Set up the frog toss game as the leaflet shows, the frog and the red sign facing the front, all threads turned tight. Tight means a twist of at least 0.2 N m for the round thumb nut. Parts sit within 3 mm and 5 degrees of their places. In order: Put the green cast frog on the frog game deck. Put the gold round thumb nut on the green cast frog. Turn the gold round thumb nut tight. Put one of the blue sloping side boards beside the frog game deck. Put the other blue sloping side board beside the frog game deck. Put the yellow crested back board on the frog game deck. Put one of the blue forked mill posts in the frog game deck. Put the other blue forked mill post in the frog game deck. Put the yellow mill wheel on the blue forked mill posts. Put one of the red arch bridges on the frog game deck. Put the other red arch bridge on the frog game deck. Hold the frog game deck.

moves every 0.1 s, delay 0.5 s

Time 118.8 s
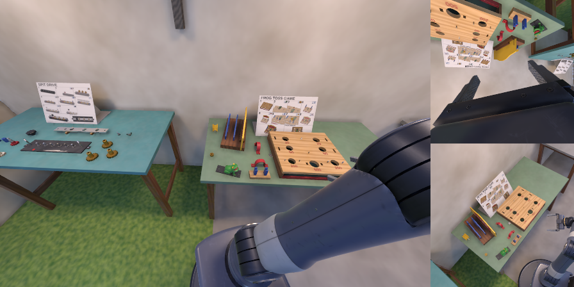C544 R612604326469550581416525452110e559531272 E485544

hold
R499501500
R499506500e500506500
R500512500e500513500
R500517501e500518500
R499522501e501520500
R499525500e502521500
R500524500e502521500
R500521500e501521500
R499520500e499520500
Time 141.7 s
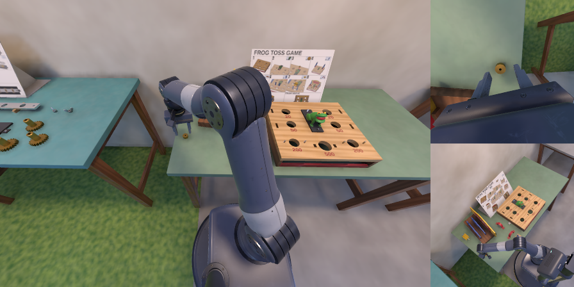C552 R466629366501600500402501481052e510538303 E500553

hold
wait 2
R502507500
R504514501
R503517501500501500500
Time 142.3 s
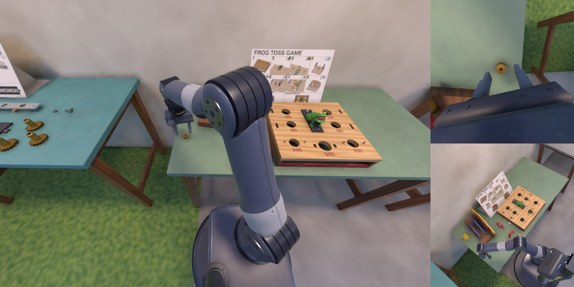C552 R466629366501600500402501481052e510538303 E500553

R502516500
R501512499
R501507499
hold
hold
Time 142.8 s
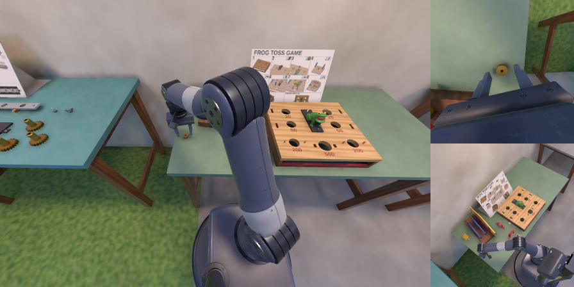C552 R467634367501600500402501481052e509539304 E500553

R501499500500500501460
R501499500500500501460
R501499499500500500460
R500499499500500500460
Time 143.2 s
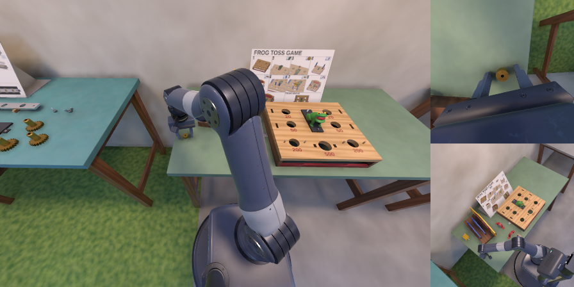C552 R467638366501600500402501482052e508540305 E500553

hold
hold
hold
hold
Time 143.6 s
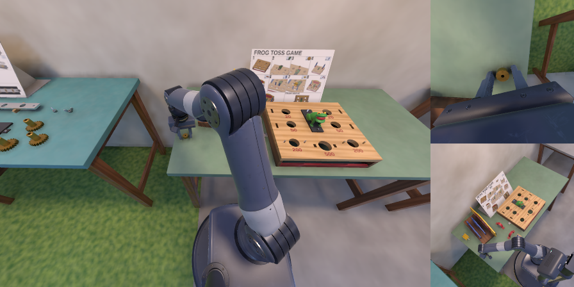C552 R467638366500600500402500482031e508540305 E500553

R502490500
R504478500
R510466501501501500500
R518458503500503500500
R529452507500505500500
R538450510500507500500
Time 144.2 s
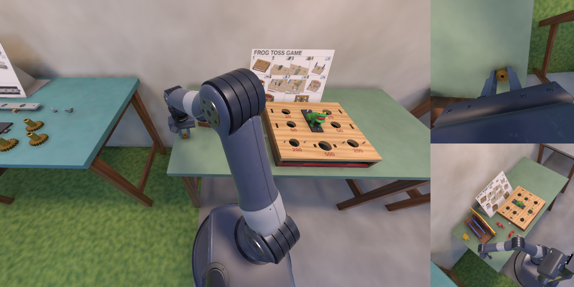C552 R467638366500600499402500482025e509539305 E500553

R544453511500509500500
R549456512500511499500
R552462514500511499500
R555468516500512500500
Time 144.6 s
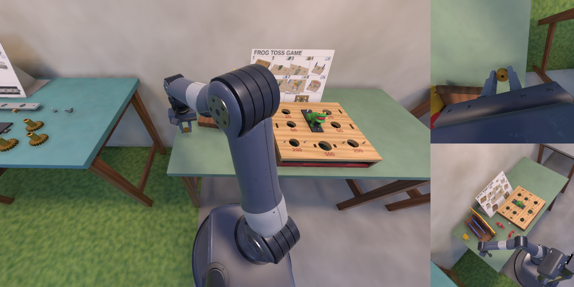C552 R472622368500600500401500485025e516534299 E500553

R558475518499513500500
R560481520500512499500
R562489522500513499500
R562496521500513500500
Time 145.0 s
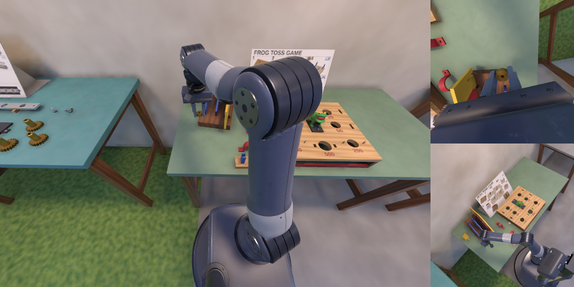C552 R492602372500600500400500499025e525530295 E500553

R562504521500513500500
R562508520500513499500
R562513518500512499500
R563516515501512499500
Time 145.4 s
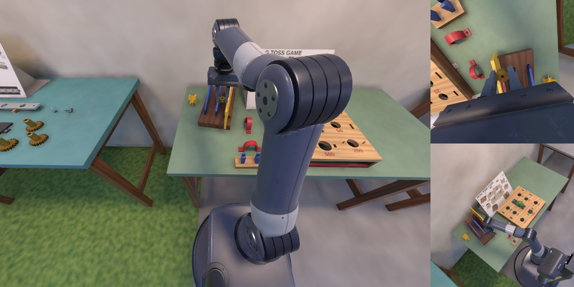C552 R518592380500600500402500518025e533531298 E500553

R563517512501512499500
R563517509501511500500
R564517507501511500500
R564516504500511499500
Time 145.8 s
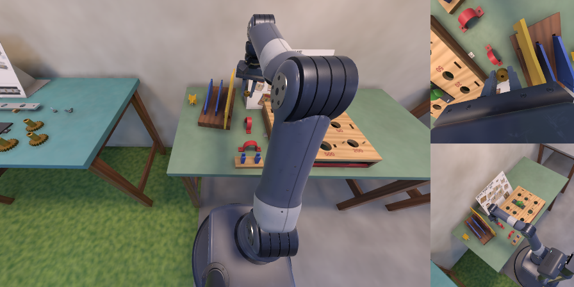C552 R545594388500600499407500537025e542534306 E500553

R563515501500511499500
R563515500500511500500
R561514498500510500500
R557514497501509499500
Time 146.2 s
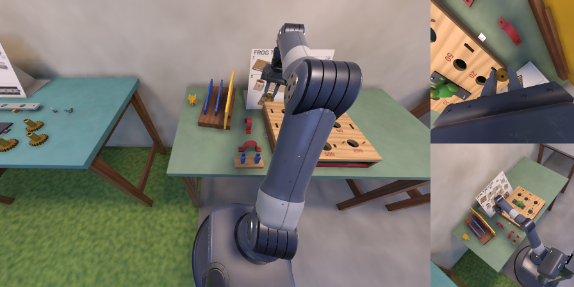C552 R573602393499600500415499553025e553539312 E500553

R545511497501506499500
R533508497500504499500
R520505497
R509502498
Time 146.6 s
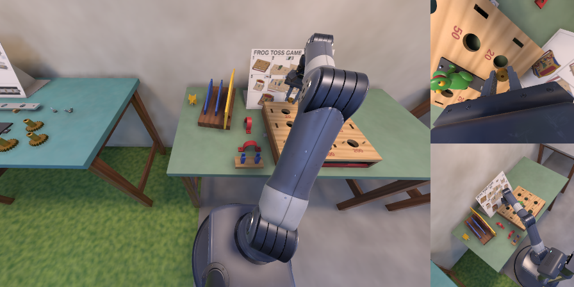C552 R600609393499600500425499566025e566547318 E500553

R503500499
hold
hold
hold
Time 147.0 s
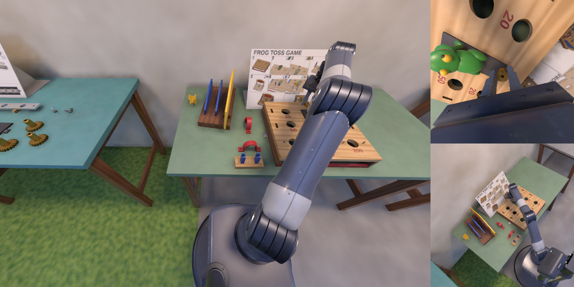C552 R618614391500600500431500573025e574553320 E500553

hold
hold
R498499499
hold
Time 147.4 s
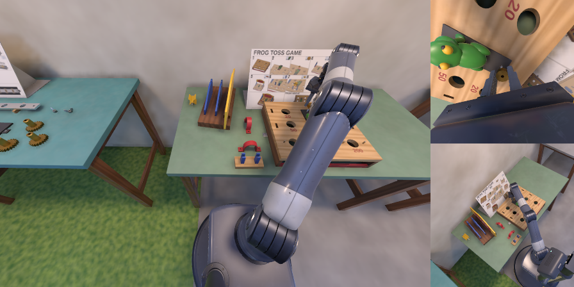C552 R620614391500600500431500573025e574554320 E500553

hold
hold
hold
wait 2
R500502497
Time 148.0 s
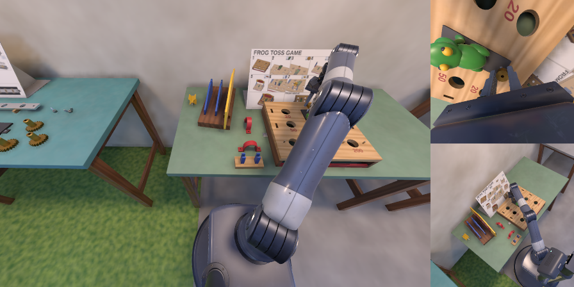C552 R620614391500600500431500573025e574554320 E500553

R501505496
R501505497
R500504499
R499504500
R499504499
R500504499
R500503499
hold
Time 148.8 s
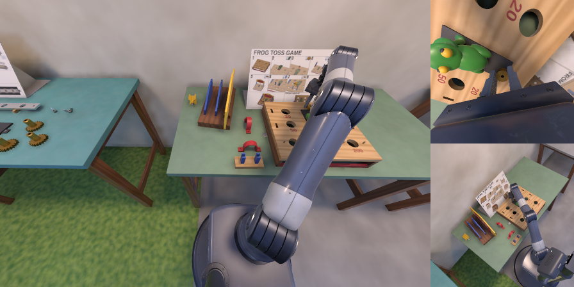C552 R620616390500600500431500573025e574553320 E500553

hold
R500501499500525500500
R500501499500550500500
R500501499500559501500
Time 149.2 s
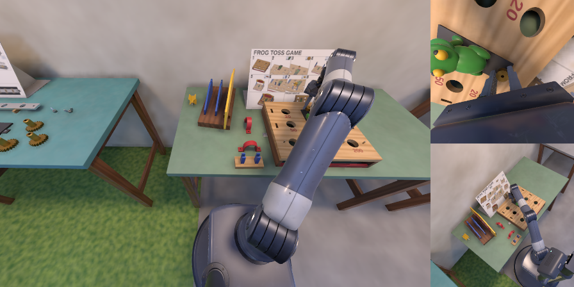C552 R620618390500600500431500573025e574553320 E500553

R500501499500558501500
R500501499500559500500
R500501498500560501500
R500501498500560501500
